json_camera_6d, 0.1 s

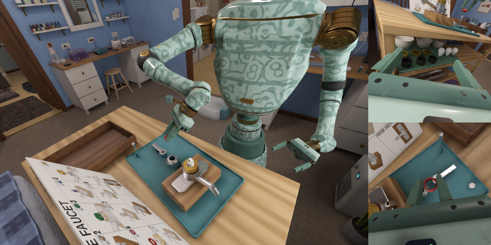R -66 52 661, -59 74 32, -31 -57 76, 30. L 437 156 712, -93 32 -18, -34 -60 73, 110. Base. Camera 567, -8 -79 -61
{"right": {"position": [-0.066, 0.052, 0.661], "rotation": [-0.747, -0.351, -0.565, -0.307, -0.571, 0.761], "gripper": 0.030}, "left": {"position": [0.437, 0.156, 0.712], "rotation": [-0.128, -0.735, -0.665, -0.342, -0.597, 0.726], "gripper": 0.110}, "base": [0.000, 0.000, 0.000]}

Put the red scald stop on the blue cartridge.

{"right": {"position": [-0.044, 0.060, 0.618], "rotation": [-0.672, -0.265, -0.691, -0.533, -0.474, 0.701], "gripper": 0.027}, "left": {"position": [0.437, 0.156, 0.712], "rotation": [-0.129, -0.735, -0.665, -0.342, -0.597, 0.726], "gripper": 0.110}, "base": [0.000, 0.000, 0.000]}
